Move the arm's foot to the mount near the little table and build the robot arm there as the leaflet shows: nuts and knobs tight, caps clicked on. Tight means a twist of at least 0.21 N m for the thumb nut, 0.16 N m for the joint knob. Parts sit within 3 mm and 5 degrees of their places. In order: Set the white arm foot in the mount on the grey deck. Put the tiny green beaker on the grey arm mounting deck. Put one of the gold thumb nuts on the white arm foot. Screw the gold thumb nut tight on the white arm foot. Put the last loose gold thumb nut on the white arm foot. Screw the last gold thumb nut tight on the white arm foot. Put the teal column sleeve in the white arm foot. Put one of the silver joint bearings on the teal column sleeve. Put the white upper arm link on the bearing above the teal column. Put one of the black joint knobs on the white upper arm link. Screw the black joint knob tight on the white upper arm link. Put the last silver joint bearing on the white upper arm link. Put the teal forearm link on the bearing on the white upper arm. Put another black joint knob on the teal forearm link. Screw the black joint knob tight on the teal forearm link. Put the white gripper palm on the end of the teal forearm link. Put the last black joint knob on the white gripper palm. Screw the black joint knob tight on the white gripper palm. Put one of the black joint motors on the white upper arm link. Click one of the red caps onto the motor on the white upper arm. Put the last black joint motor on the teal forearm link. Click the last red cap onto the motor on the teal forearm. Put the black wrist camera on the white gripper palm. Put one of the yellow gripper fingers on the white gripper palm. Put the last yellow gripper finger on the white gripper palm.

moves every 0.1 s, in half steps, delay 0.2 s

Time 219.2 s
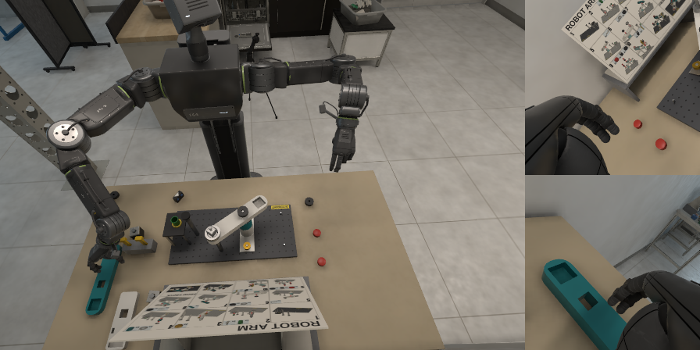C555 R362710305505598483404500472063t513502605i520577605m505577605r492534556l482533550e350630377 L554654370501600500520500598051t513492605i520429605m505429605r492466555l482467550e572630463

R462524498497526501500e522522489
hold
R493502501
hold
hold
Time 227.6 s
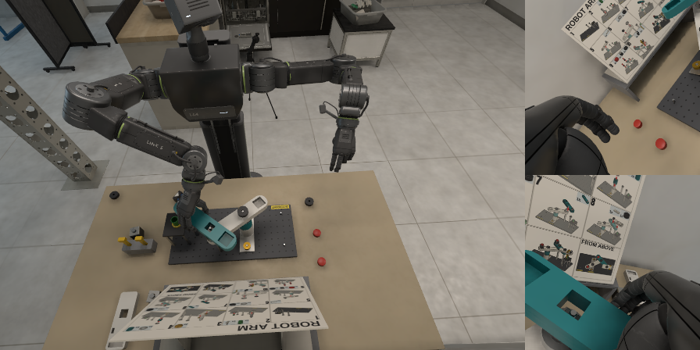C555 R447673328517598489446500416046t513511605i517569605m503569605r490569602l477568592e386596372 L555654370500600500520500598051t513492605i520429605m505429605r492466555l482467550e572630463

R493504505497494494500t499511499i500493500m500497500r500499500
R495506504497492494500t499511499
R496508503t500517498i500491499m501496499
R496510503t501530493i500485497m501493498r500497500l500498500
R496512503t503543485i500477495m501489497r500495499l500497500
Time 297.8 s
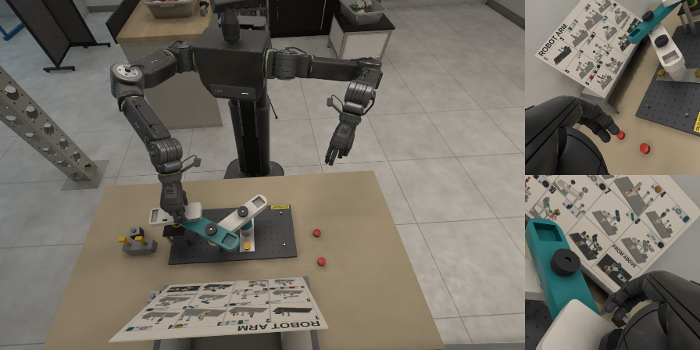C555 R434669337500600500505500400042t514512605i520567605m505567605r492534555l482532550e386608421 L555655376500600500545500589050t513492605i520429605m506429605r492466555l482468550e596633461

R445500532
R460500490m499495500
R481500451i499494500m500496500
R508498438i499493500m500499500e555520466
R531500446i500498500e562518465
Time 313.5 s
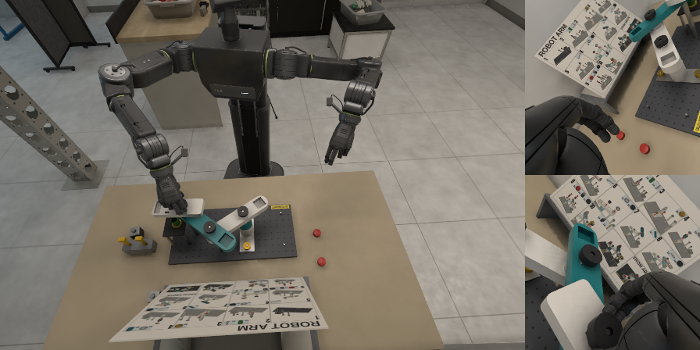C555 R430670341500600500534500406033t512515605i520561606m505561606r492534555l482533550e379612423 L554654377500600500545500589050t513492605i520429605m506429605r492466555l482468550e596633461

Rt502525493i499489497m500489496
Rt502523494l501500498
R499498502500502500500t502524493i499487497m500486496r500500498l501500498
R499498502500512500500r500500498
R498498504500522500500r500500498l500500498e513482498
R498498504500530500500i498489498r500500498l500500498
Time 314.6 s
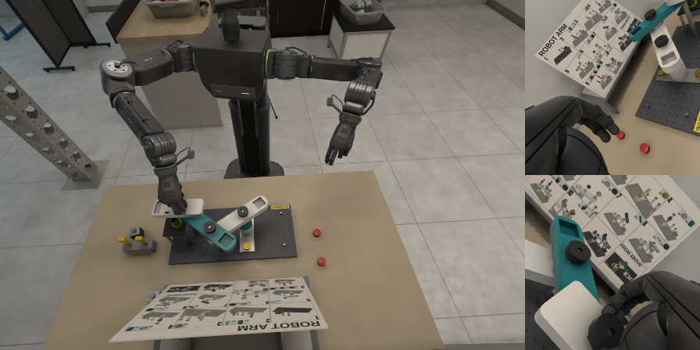C555 R431670341500600500513500401030t508518604i520559605m506561605r492534549l482533544e381609423 L554655377500600500545500589050t513492605i520429605m506429605r492466555l482468550e596633461

R496498503499528502500t510525493m498485495r500501499l500501499
R496498503499520502500
R495498504500516500500t512525492r499501499
R495498504500514500500
R498498504500500500500
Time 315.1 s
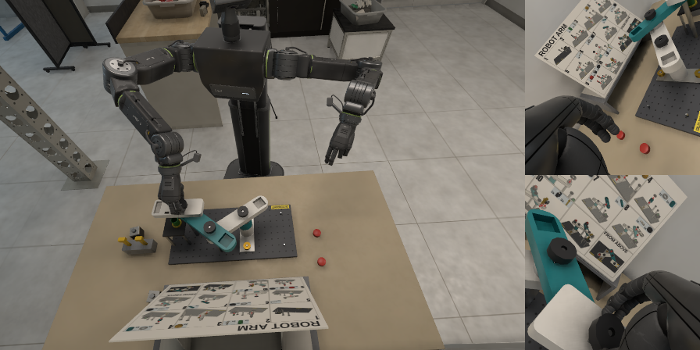C555 R431670341500600500493500400030t507518604i521558605m506562606r492535547l482535543e384607422 L554655376500600500545500589050t513492605i520429605m506429605r492466555l482468550e596633461

hold
hold
hold
Rt511525492i498489497r500501500
hold
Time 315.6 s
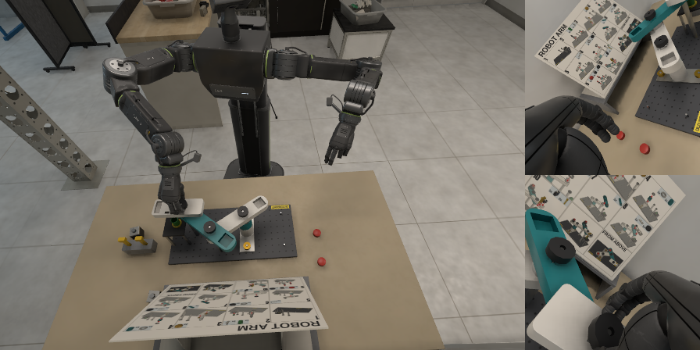C555 R430670341500600500493500400030t510518604i520559605m505561606r491535547l482535543e385607422 L554654376500600500545500589050t513492605i520429605m506429605r492466555l482468550e596633461

R496498503500508500500
R496498503500518500500
R496498503500526500500
R496498503500532500500
R496498503500528500500
hold
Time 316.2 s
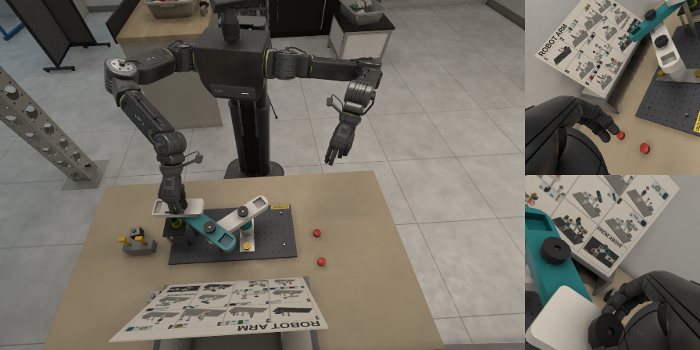C555 R431670341500600500482500402030t510518604i521559605m505561606r491536547l482535543e387607421 L554655376500600500545500589050t513492605i520429605m506429605r492466555l482468550e596633461

Rt513526492
hold
hold
R497498496500498500500
R496498491498492499500t515525492i496489497m499486495
R496498486498490499500
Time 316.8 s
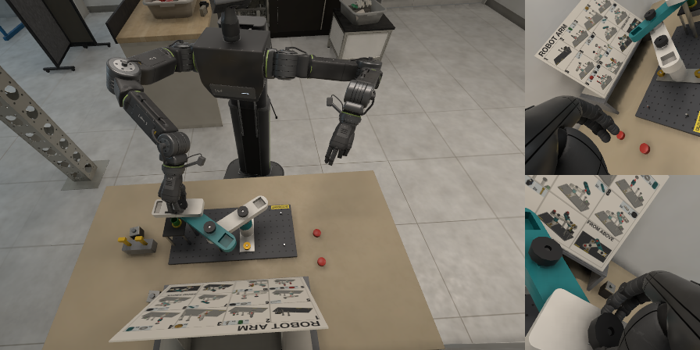C555 R431670341500600500475500403030t510518604i522559605m505561606r491536547l482535543e388606420 L554654377500600500545500589050t513492605i520429605m506429605r492466555l482468550e596633461

R494498486500490500500
R497498489500494500500t513525492i497491497m500488495
hold
Rt513524493i498491498m500488496
hold
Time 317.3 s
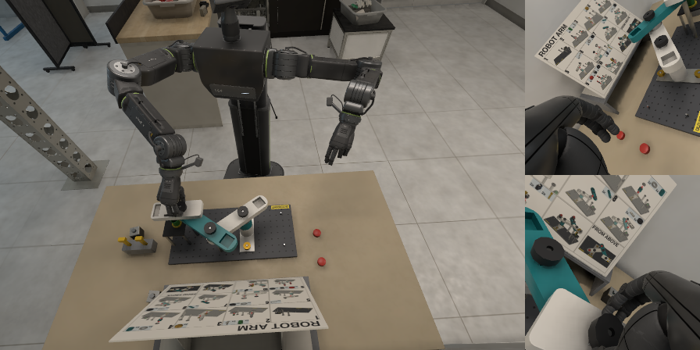C555 R430670338500600500483500401030t512517604i520558605m504561605r491536547l482535543e388608420 L554654377500600500545500589050t513492605i520429605m506429605r492466555l482468550e596633461

hold
Rt507513498i498495499m500494498
R497496501t499500500i499500500m500499500
R497494501t500499500i500501500m500501500
R497490501t501499500i500502500m500502500
R497476505500500500500t501500500i500503500m500503500
R494462511500496500500t501499500i500503500m500503500e495478509
R485458528500482500500t501493499i500508500m500508500r500498502l500500502
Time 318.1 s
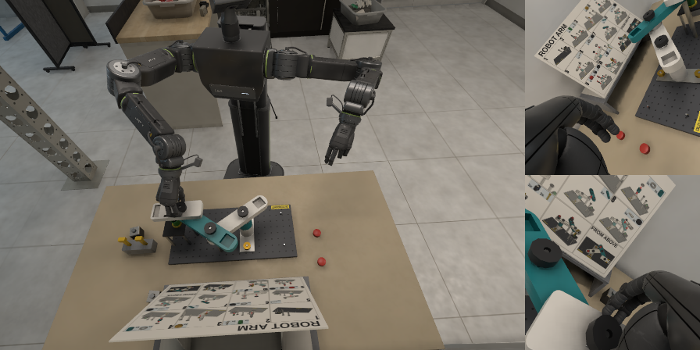C555 R430669338500600500482500402035t511513605i520560605m504562605r491536547l482535543e388608420 L554655376500600500545500589050t513492605i520429605m506429605r492466555l482468550e596633461

R473464547500470500500i500508500m501507500r500498503l500499503
R464478563500458500500t501495500r500498506l501498505
R458494571500454500500t500499500l500499503
R455506576501452498500i500502500l500500503
R456514579501452498500r500500502l500500502e418514561
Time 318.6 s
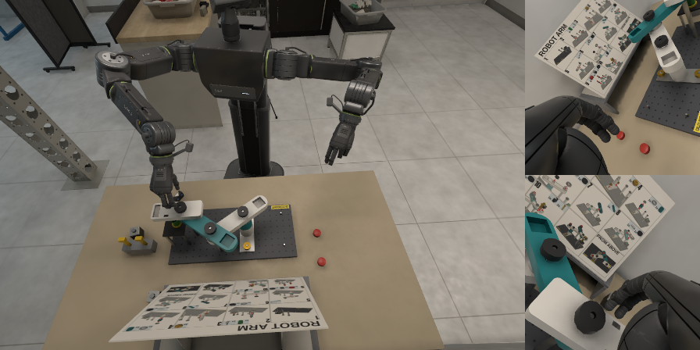C555 R426662345499600500500500400050t513507604i520569605m505570605r491534552l482533547e379604425 L554654377500600500545500589050t513492605i520429605m506429605r492466555l482468550e596633461

R455520580501450498500r500500502l501499502e420520566
R454526582501450498500l500500501e426524567
R450530585501450498500r500500501l500500501
R450532586501450498500
R448536590502450501500
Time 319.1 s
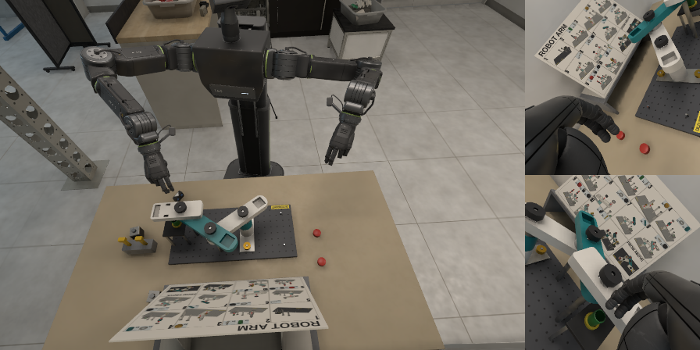C555 R416666361500600499535499406051t512508604i520571605m505570605r491534555l482533549e362606439 L554655377500600500545500589050t513492605i520429605m506429605r492466555l482468550e596633461

R448540594502450501500
R444542597502450501500
R441546602501450498500
R438550608501452498500
R436552611501452498500
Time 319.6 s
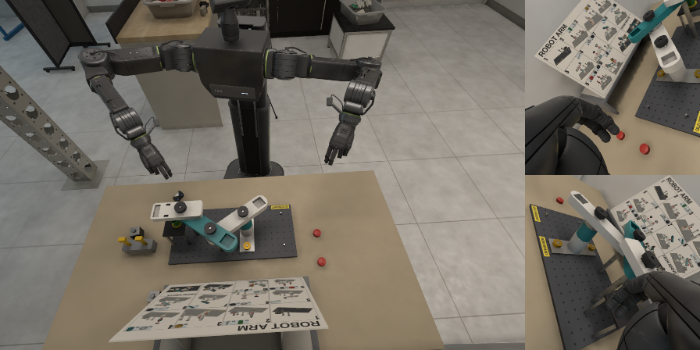C555 R405674380500600499566500425051t512508604i520571605m505570605r491534555l482533550e348615455 L554654377500600500545500589050t513492605i520429605m506429605r492466555l482468550e596633461

R435556613503454499500
R435558615503456499500
R436560616502460501500
R436560616502464501500
R436560616502468501500
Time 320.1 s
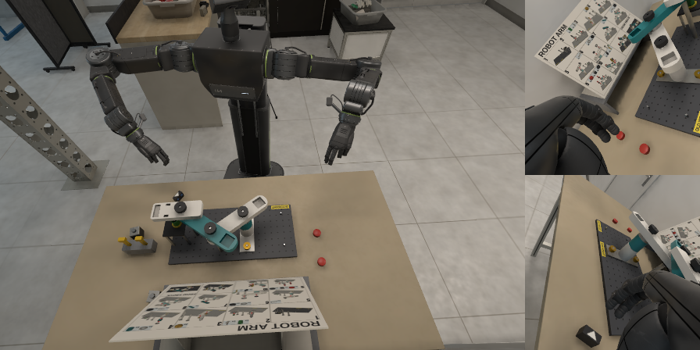C555 R391685403501600499587499450051t512508604i520571605m505570605r491534555l482533550e340625476 L554654377500600500545500589050t513492605i520429605m506429605r492466555l482468550e596633461

R435560615503470499500
R436560611503476499500
R439558606502482501500
R445552595502488501500
R455544580502492501500
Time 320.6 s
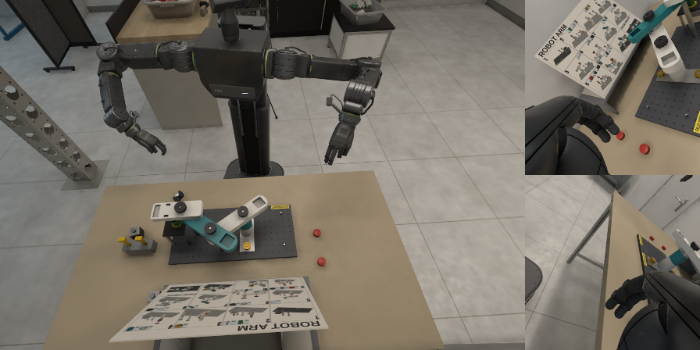C555 R378698426501600500595499469051t512508604i520571605m505570605r491534555l482533550e339630497 L554654377500600500545500589050t513492605i520429605m506429605r492466555l482468550e596633461

R471530555e512508538
hold
R494504511500498500500
hold
hold
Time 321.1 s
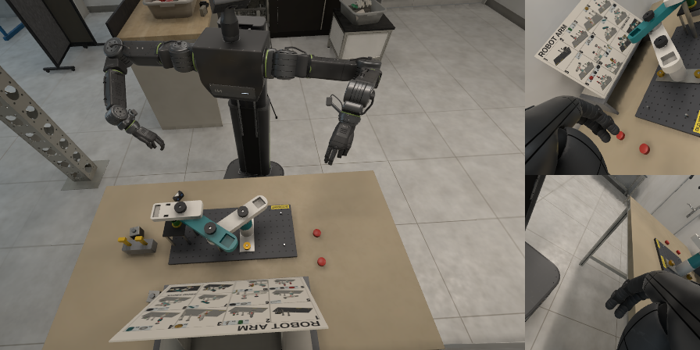C555 R370705438501600500597499474051t512508604i520571605m505570605r491534555l482533550e341631508 L554654377500600500545500589050t513492605i520429605m506429605r492466555l482468550e596633460

hold
B502498503
B509493511
B519486524
R496504495 B528480536
B537474546
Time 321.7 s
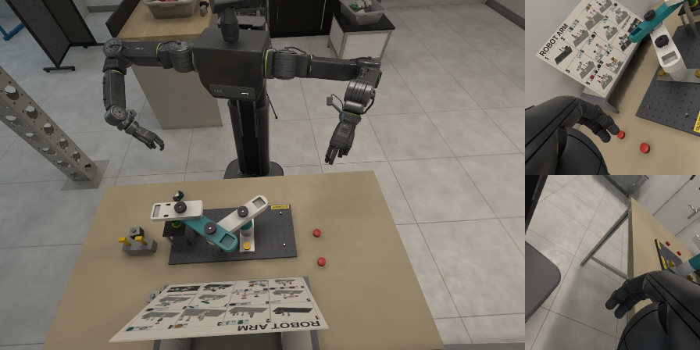C555 R370704436500600500597500476051t512508604i520571605m505570605r491534555l482533550e340631505 L555654377500600500544500590050t513492605i520429605m506429605r492466555l482468550e594633461

B544469554
B549466560
B552464563
B553464565
B551465564
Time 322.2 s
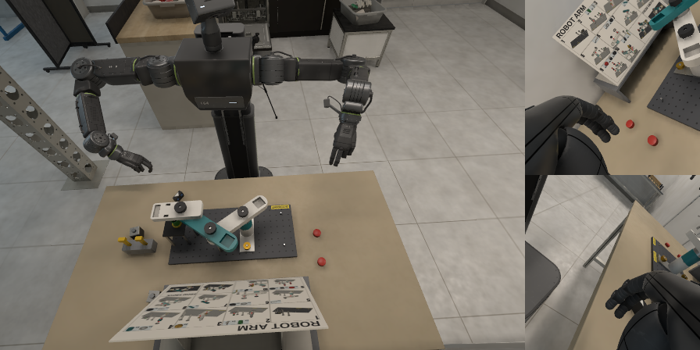C555 R364705400501600500600499494051t512508604i520571605m505570605r491534555l482533550e323631463 L556654375500600500527500596050t513492605i520429605m506429605r492466555l482468550e581633465

B548466560
B543469553
B536475545
B528481535
B518487523
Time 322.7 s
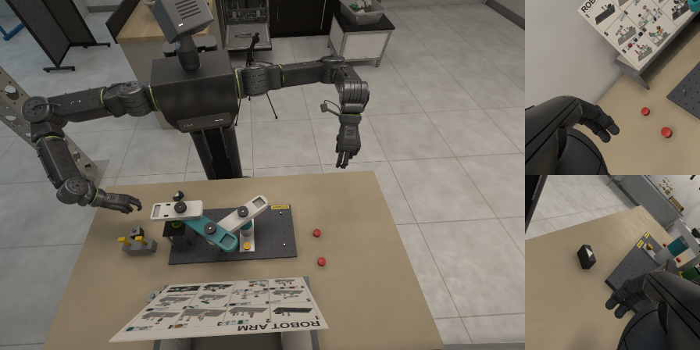C555 R367705353501600500599499517051t512508604i520571605m505570605r491534555l482533550e312631406 L559654373500600501504499600050t513492605i520429605m506429605r492466555l482468550e563633467

B508493511
R501496507
hold
hold
hold
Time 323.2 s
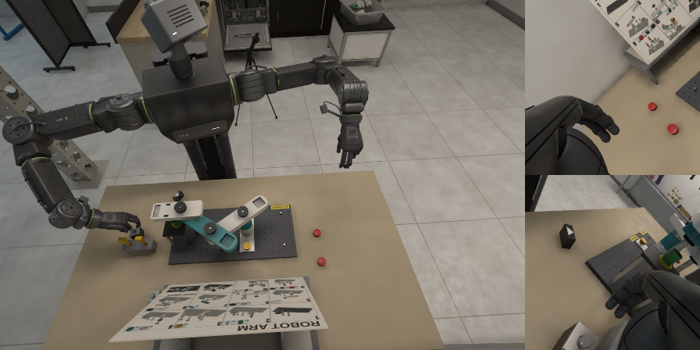C555 R370705339501600500597499524051t512508604i520571605m505570605r491534555l482533550e311631387 L561654374500600500496500600050t513492605i520429605m506429605r492466555l482468550e557633468

hold
hold
hold
hold
hold
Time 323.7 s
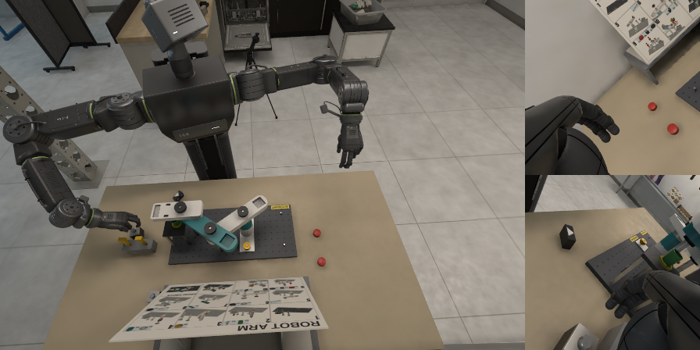C555 R370705339501600500597499524051t512508604i520571605m505570605r491534555l482533550e311631387 L561654373500600501497499600050t513492605i520429605m506429605r492466555l482468550e557633467

hold
R500520500
R500540500
R500556500
R500558500499500502500
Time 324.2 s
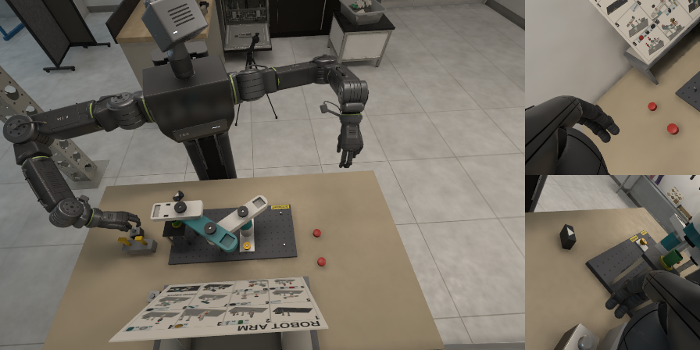C555 R370706339501600500597499524051t512508604i520571605m505570605r491534555l482533550e311631386 L561654374500600500497500600050t513492605i520429605m506429605r492466555l482468550e557633467

R498554499
R499546502
R499530502
hold
hold
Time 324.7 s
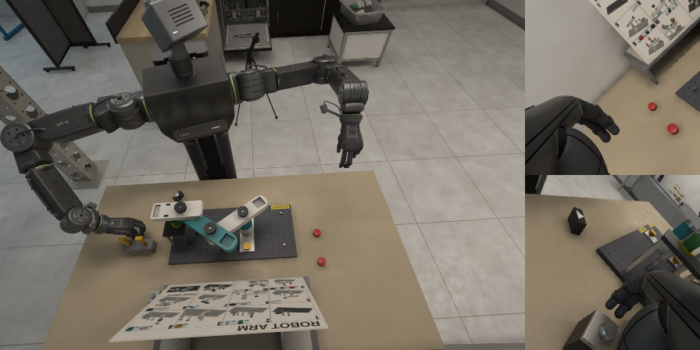C555 R370717339500600500597500524051t512508604i520571605m505570605r491534555l482533550e314632380 L561654374500600500497500600050t513492605i520429605m506429605r492466555l482468550e557633467

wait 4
R501498503
hold
hold
hold
Rt500507500i500494500m500494500
Rt500512500i500488500m500489500
Rt500512500i500488500m500488500
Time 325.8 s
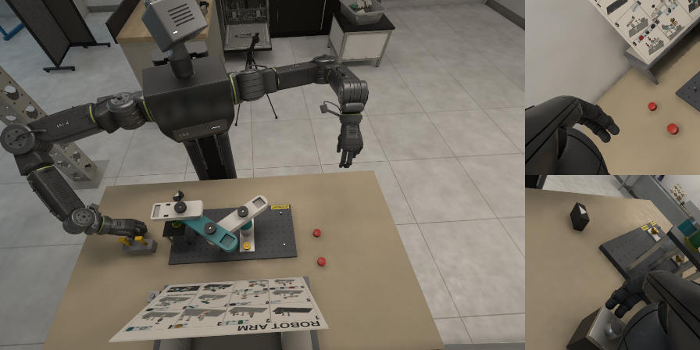C555 R371719339500600500597500524051t512508604i520571605m505570605r491534555l482533550e314632379 L561654374500600500497500600050t513492605i520429605m506429605r492466555l482468550e557633467

Rt500504500i499498500m500498500
Rt501511498i499497499m500497498r500500499l501500499
Rt502522494i498492498m500491496r500500497l501500498
Rt503527491i499487497m500487495
Rl501500498
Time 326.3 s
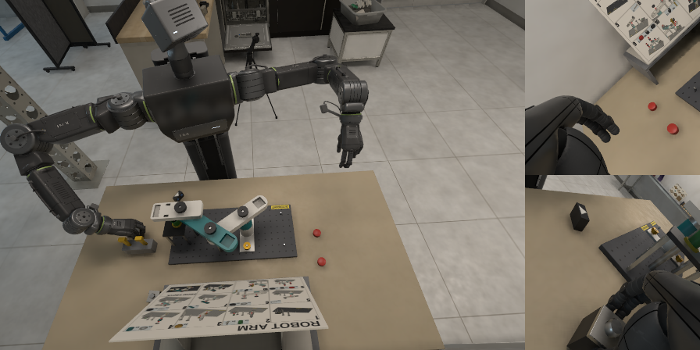C555 R370719339500600500597500524033t512517604i520562605m505562605r491534555l482533550e314632379 L561654374500600500497500600050t513492605i520429605m506429605r492466555l482468550e557633467

Rt502527491i499484496m499484495r500500498l501500498
Rr500500498
Rr500500498l500500498
Rm500485495r500500498l500500498
hold
Rr500501498l500501498
R499496502
